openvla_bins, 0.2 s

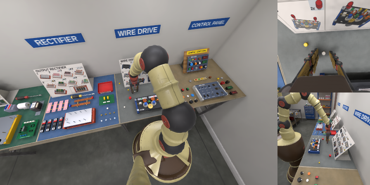R -43 -19 1002, 0 51 86, 98 -18 11, 42. Base. Camera 1729, 0 -51 -86

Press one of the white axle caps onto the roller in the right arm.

128 130 132 128 128 128 54 128 128 128
